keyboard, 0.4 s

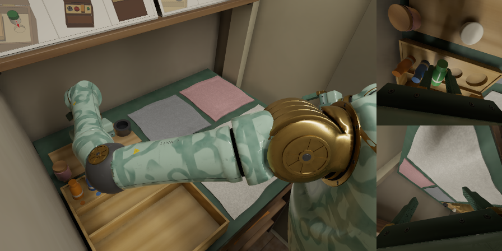R 392 524 601, -58 70 41, 5 54 -84, 110. L -247 612 478, 7 97 -23, 73 11 67, 28. Base. Camera 1495, 3 69 72, 100 -4 0

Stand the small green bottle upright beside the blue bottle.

L> r1 s1 x9
